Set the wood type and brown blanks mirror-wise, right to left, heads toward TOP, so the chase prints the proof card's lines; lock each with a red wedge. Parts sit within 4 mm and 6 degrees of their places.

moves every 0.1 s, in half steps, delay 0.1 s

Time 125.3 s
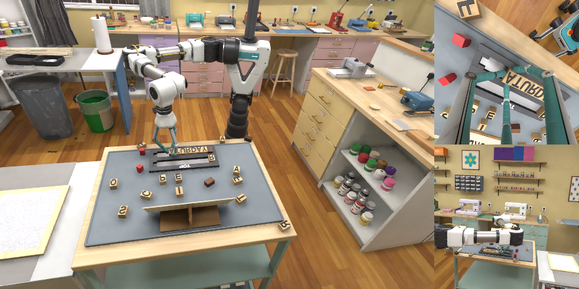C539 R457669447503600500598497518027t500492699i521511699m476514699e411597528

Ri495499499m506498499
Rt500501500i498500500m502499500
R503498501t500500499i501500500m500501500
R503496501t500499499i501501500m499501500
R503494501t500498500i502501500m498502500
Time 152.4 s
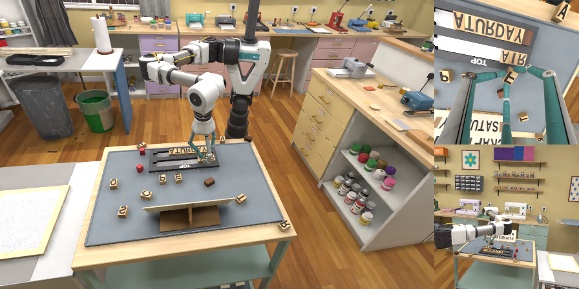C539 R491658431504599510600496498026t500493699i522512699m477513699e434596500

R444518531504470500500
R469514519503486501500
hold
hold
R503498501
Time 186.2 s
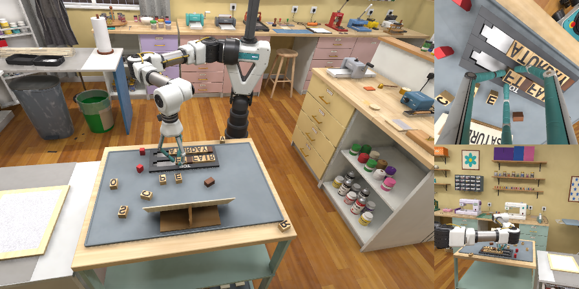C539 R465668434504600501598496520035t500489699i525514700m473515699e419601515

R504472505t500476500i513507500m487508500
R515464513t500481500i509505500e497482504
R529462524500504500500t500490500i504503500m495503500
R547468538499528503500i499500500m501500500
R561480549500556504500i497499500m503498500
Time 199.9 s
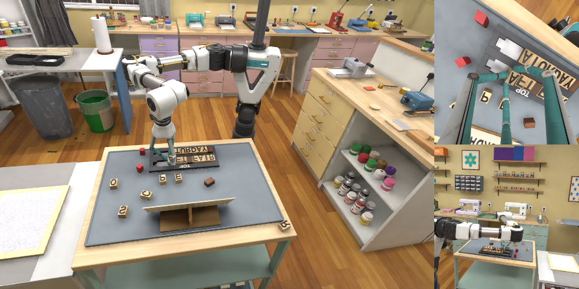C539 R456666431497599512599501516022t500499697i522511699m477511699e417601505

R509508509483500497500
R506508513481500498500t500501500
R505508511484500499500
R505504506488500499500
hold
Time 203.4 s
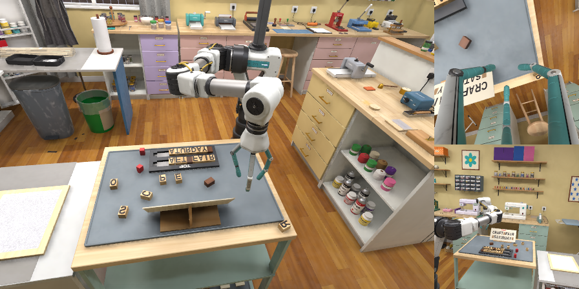C539 R539641381504600498572496431061t500464700i532519700m468519700e484587452

R617518429496534500500e668498483
R604536438496530500500
R577564452496526500500
R550594469496522500500
R524606485496518500500
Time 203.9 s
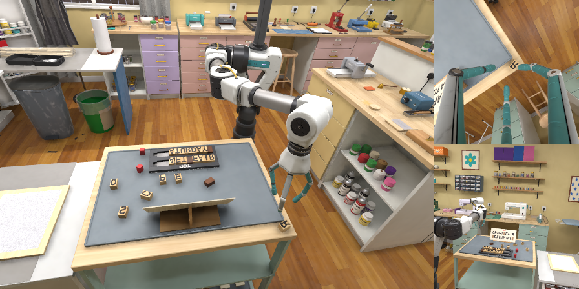C539 R562649366503600496553495415061t500464700i532519700m468519700e518590451

R507596497497512499500
R503564501497506499500
R502532504
hold
hold
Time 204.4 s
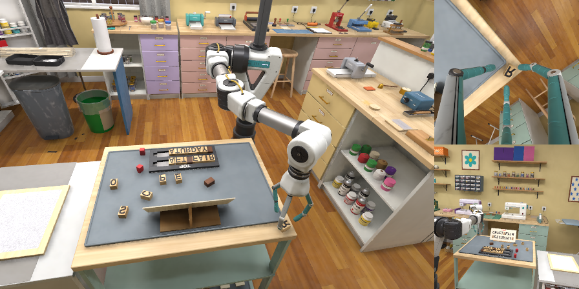C539 R564666364503600494547494412061t500464700i532519700m468519700e517598450

hold
hold
hold
R501498506
hold
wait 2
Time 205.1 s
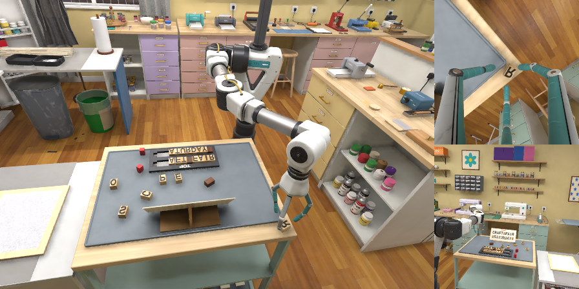C539 R564666365503600494547493412061t500464700i532519700m468519700e516598450

hold
R505518502t500505500i495497500m505497500
R507534501500498500500
R507536501t500505500i495497500m505497500
R503522503t500505500i495497500m505497500
Rt500505500i495497500m505497500
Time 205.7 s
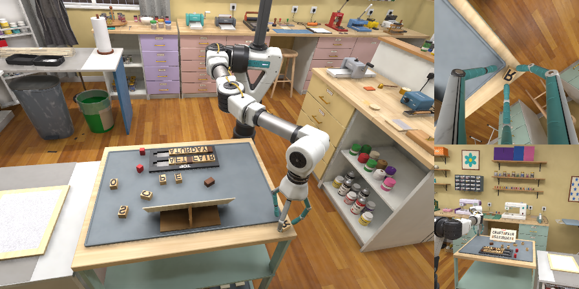C539 R565671364503600495548494412050t500469700i527516700m473516700e519601450

Rt500505500i495497500m505497500
Rt500505500i495497500m505497500
Rt500505500i499499500m501499500
Rt500504499i494497498m506497498
Rt500505498i491496497m509496497
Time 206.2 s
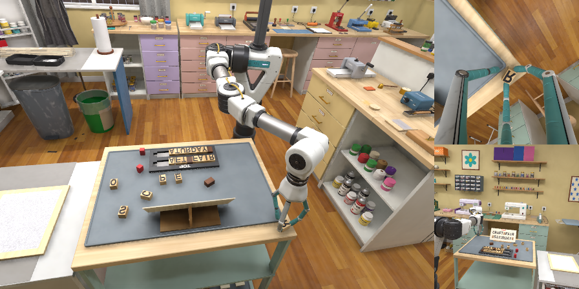C539 R565672365503600495548494412039t500475700i523512700m477512700e518601450

Rm509497497
Ri491498498m509499498
Ri492498498m508498498
hold
hold
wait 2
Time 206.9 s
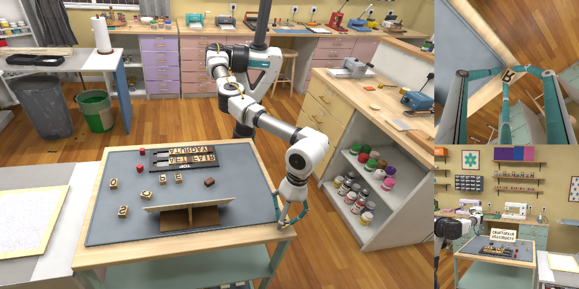C539 R565672365503600495548494412034t500479698i523510699m478510699e519601450

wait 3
R502476504e503484501
R502448504498498501500e500470500
R498410505497494499500e497450497
R490386511499486498500e486442498
R460386529501480497500
R431402547501474497500
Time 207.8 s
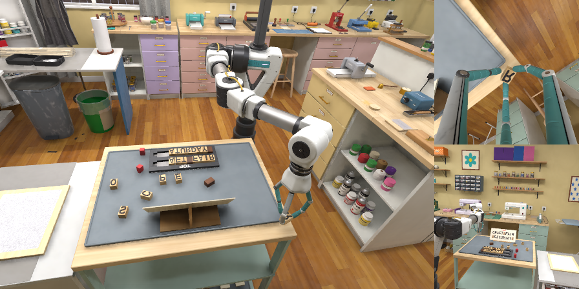C539 R564656365504600494552492415034t500479698i523510699m478510699e512591450

R397434562503470497500
R378462575503466497500
R368488582503462497500e328512532
R365498585505460496500e336514546
R367498584505458496500
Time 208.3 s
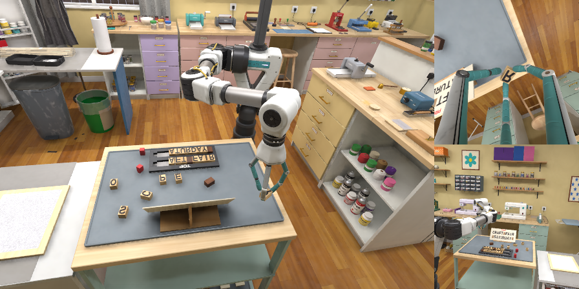C539 R540645379508600495571491430034t500479698i523510699m478510699e473591454

R369498584505456498500
R371500583505454498500
R370500581505454498500
R370498581505454498500e394510577
R370498581505454498500e404506579
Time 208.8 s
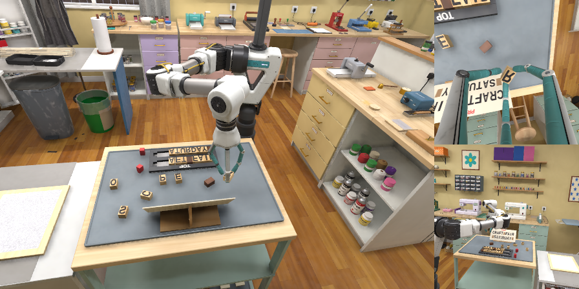C539 R510645397511599501590490458034t500479698i523510699m478510699e445595469

R370498581506456499500e412504582
R370498581506458499500
R370498581506460499500
R370498581505460498500
R370500581506462499500
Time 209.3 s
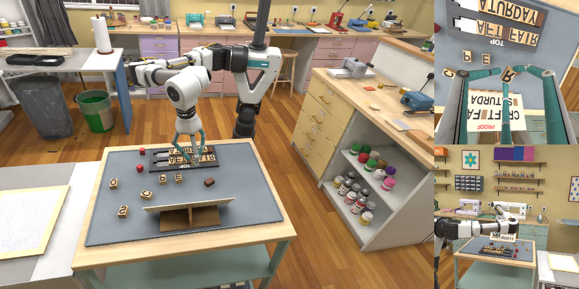C539 R480646415511599508599490489034t500479698i523510699m478510699e426596489

R373508579504466500500
R391534569504470500500e453510585
R414562557503476501500
R447578537503484501500
R475572518501490502500
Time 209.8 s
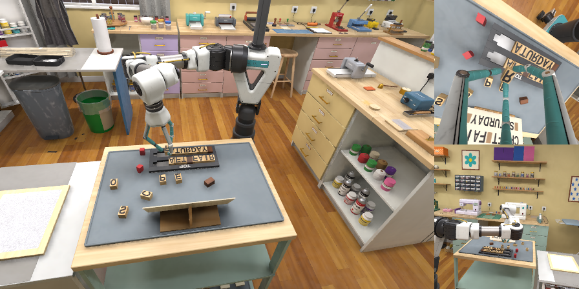C539 R455653430510599513599489513034t500479698i523510699m478510699e416599506

R494546507
R501520502
hold
R503498503500500500500
hold
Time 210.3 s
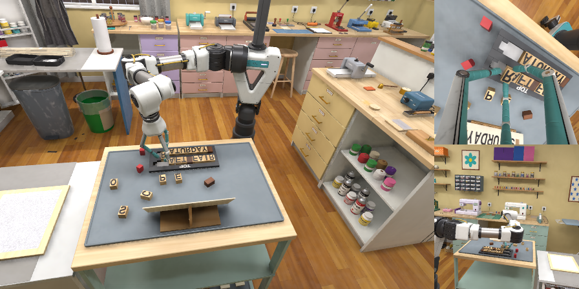C539 R453661432509599514598489516034t500479698i523510699m478510699e416601508

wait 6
R502496499
hold
hold
R503496501
hold
hold
hold
hold
hold
R505510502500500504500
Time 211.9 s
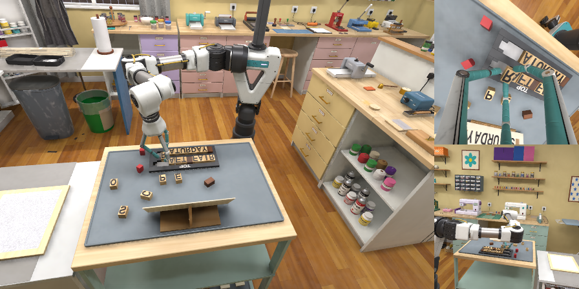C539 R453661431509599514598489516034t500479698i523510699m478510699e416601507

R505522502498498510500
R507528501
R508522503
R507512501
R508506499
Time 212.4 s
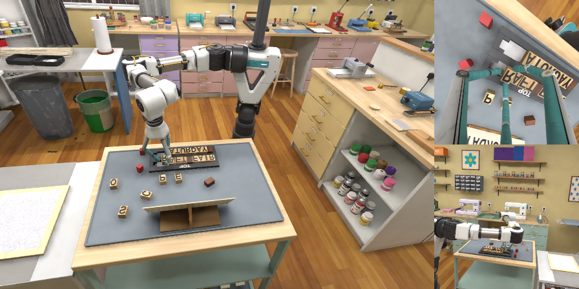C539 R453666431505599513598493517034t500479698i523510699m478510699e416603507

R508506503491500500500
R508508507484500498500
R506508513479500497500
R507506510483500497500
R505504506
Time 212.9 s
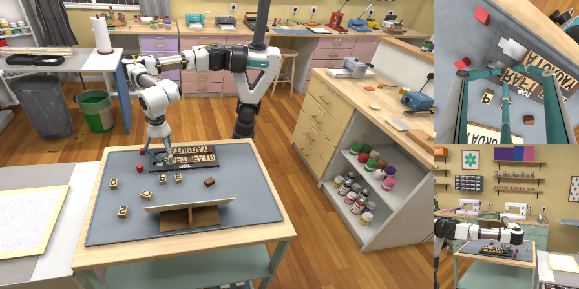C539 R454668431506600503598494517034t500479698i523510699m478509699e413603513

hold
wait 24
Rm507499498
R503496501t500496500i497501499m503502499
R503494501t500489501i504505500m496506500
R503492501t500485501i508508500m491508500
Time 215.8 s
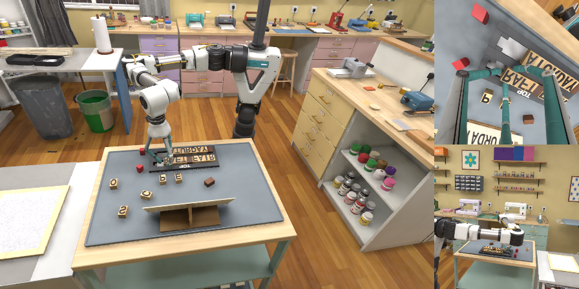C539 R455669432506600502598493517036t500477698i523510699m477510699e413603514

R503490503t500489501i509508500m491508500
R502486504i506504500
R501478502i502501500m498501500
R502472499
R499464483
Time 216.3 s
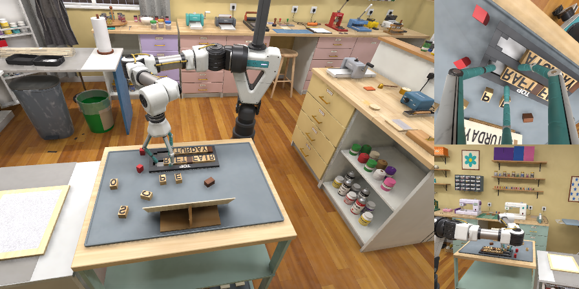C539 R455666432506600502598493517060t500464699i532518699m468518699e413602514

R494462463498496501500
R486468436498474501500e520492447
R482480416499450503500
R479490404498424505500
R480496403496408506500
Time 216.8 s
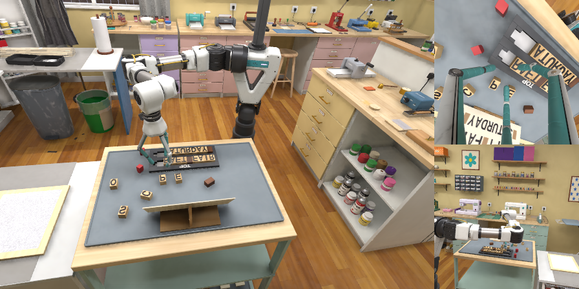C539 R452660420506600502593494536060t500464699i532518699m468518699e418601502

R481496405495400504500
R480496408494400505500e546496427
R480500408494406505500
R479504411494416505500
R483514424495438502500
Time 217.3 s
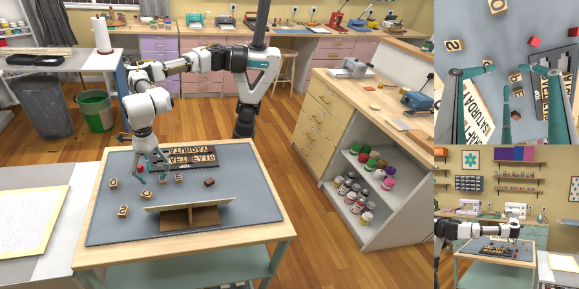C539 R447660398501600502545497589060t500464699i532518699m468518699e429601485

R487522442495462502500
R492518468496482502500
hold
R502500499
hold
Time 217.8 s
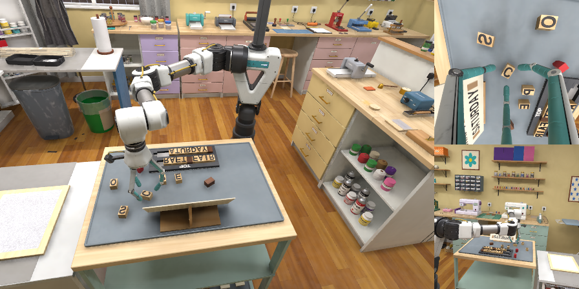C539 R444664388500600501523499597060t500464699i532518699m468518699e434602479

hold
R500516500t500505500i496498500m504498500
R499534498
R501536497i496498500
R501522497t500505500i496498500m504498500
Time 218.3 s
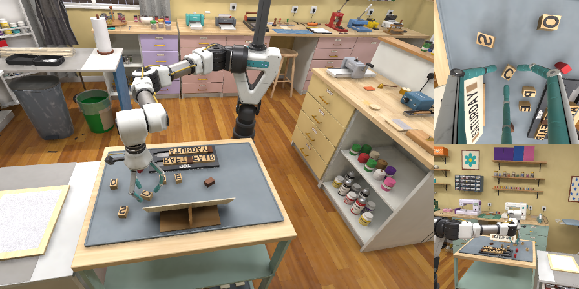C539 R444668387500600500523500597052t500468699i528517699m471516699e435604479

Ri496498500
Rt500505500i496498500m504498500
R503498503t500504500i496498500m503498500
Rt500504500i496498500m503498500
Rt500504500i496498500m503498500
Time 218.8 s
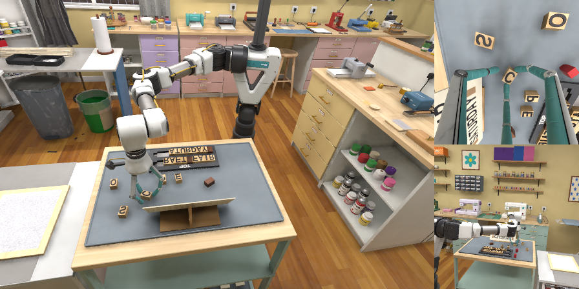C539 R444670387500600500523500597040t500475699i523514699m476514699e435604479

Rt500504500i501500500m499501500
Rt500504500
Rt500504500
Rt500504500
Rt500504500
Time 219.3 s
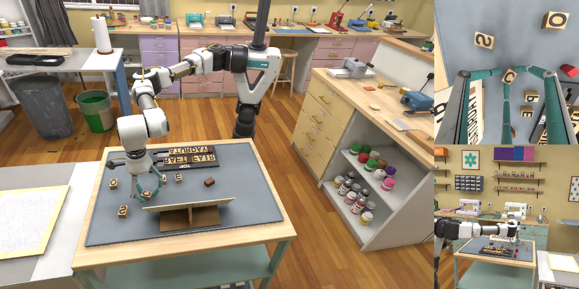C539 R444670387500600500523500597037t500482699i524514699m475514699e435605479

Rt500504500
Rt500504500
Rt500504500
Rt500504500
Rt500504500
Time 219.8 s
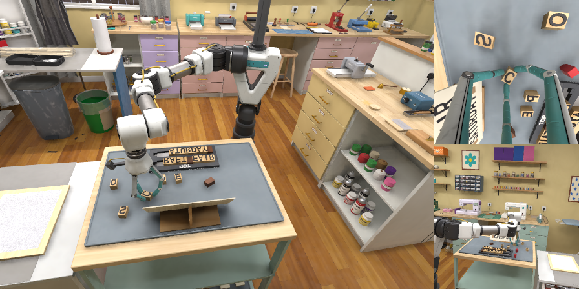C539 R444670387500600500523500597033t500488699i524514699m475514699e435605479

Rt500504500
Rt500504500
Rt500504500
Rt500504500
Rt500501500i497499500m502499500
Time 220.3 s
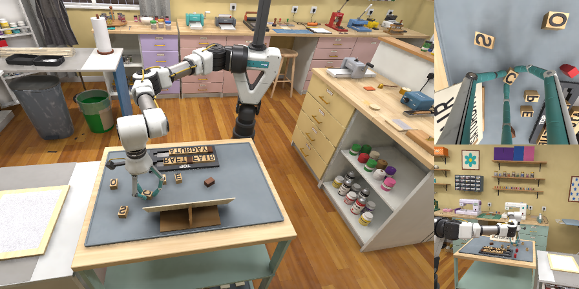C539 R444670387500600500523500597029t500494699i524514699m475514699e435604479

Rt500501500i498499500m501499500
Rt500502500i496498500m504498500
Rt500501500i498499500m502499500
Rt500505498i493496498m507496498
hold
Rt500505498i492496498m507496498
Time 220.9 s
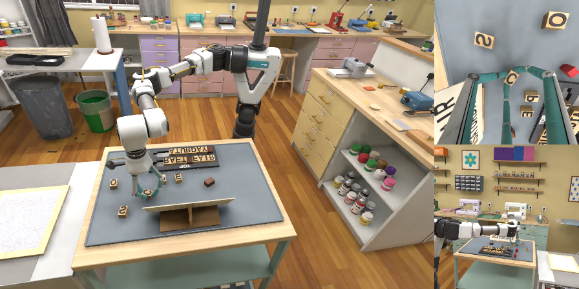C539 R444670387500600500523500597023t500498699i522512699m477513699e435604479

Rm507497499
Ri492497498
hold
R502494504m508498498
R501474508i492497498
R501450517500504500500
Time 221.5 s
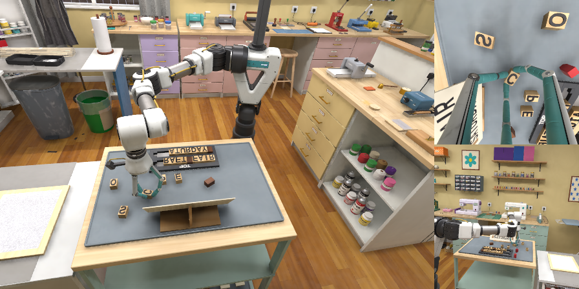C539 R444670387500600500523500597022t500498698i522512699m477512699e435604479

R504436542502526504500e478474523
R505436570504552505500
R506454592507576506500
R506474600509592505500
R507490602511600506500
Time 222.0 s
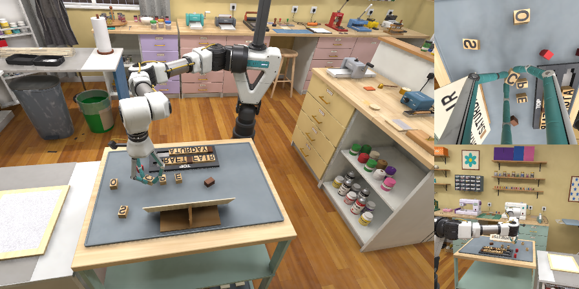C539 R444659400498600502554499584022t500499698i522512699m477513699e426600489

R505496603512600503500t500502499i491498498e461498559
R506500605512594503500
R505502603512586501500
R506512590509562500500t500502500m508498498
R504518571506538499500
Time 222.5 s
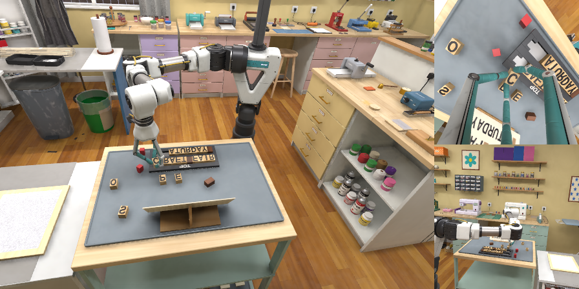C539 R445659423500599511596497528022t500498698i522512699m477513699e417600503

R504514542504518498500
hold
hold
hold
hold
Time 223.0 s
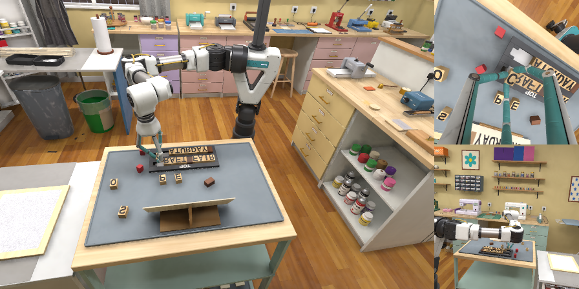C539 R445661430502599513599496516022t500498699i522512699m477513699e416601507

hold
hold
R502508504498500501500i491498498
R500520504496502502500
R502526505
R506522504m508499498
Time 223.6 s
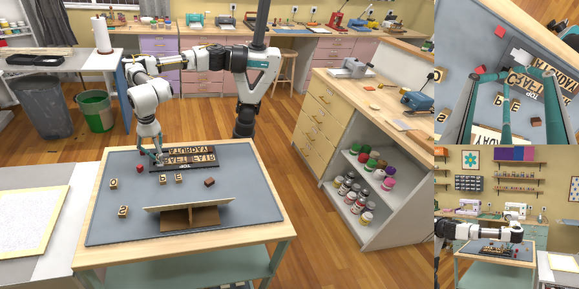C539 R445664430502599512599497516022t500498699i522512699m477513699e415602509

R509512500t500501499
R508506499498500501500
R505504502491500500500
R503508507484500498500t500501500
R500508511479500498500m509498498
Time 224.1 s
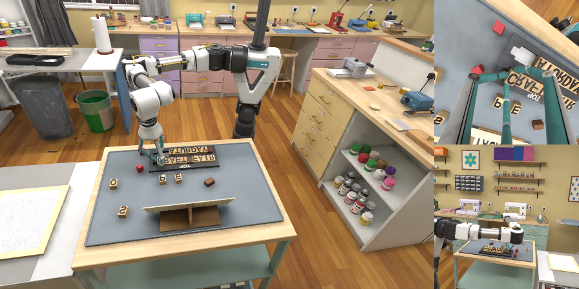C539 R446667430502600507599497516023t500498698i522512699m477513699e414603511

R500508511483500497500
R501504506488500499500
R503500503495500498500
R503498503
hold
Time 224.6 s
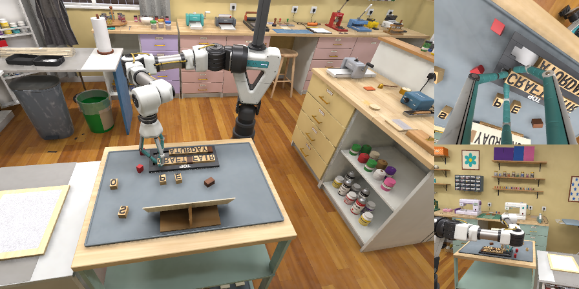C539 R446669430503600499599497516023t500498699i522512699m477513699e412603517

Rm508498498
Ri493499499m506499499
Rt500501500i498500500m502500500
R503496501t500499500i501500500m500501500
R503494501t500498500i501501500m499501500
Rt500497500i502501500m499501500
R503490503t500497500i502501500m498501500
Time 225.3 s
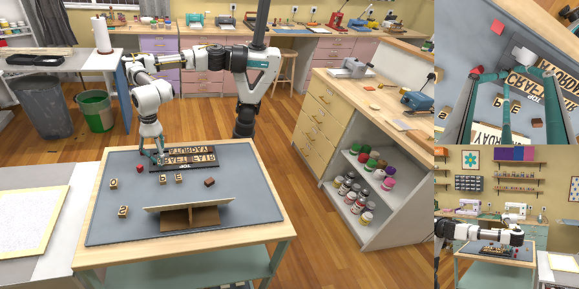C539 R446668430503600499599497516026t500497699i523513700m475514699e412603517

R503486503t500493500i504503500m495503500
R503478501t500482500i509505500m491506500
R502470499t500474501i512508500m487508500
R497464484t500476501i512507500m488507500
R491462467500504500500t500486500i506504500m493504500
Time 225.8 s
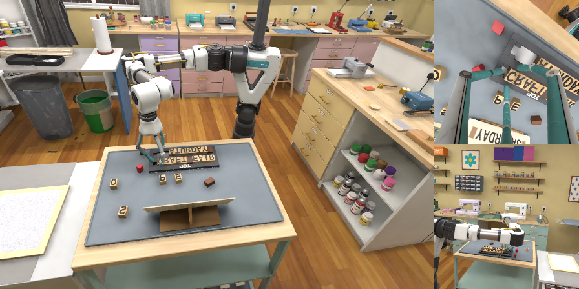C539 R446665430503600499599497516059t500473700i534520700m464521699e412602516

R488470449501530502500i501500500m499501500
R485480437501560502500i498499500m502499500e520494447
R486490434501588502500i497498500m503498500
R486494436503602501500i496498500m504498500
R487498442503608501500i496498500m504497500
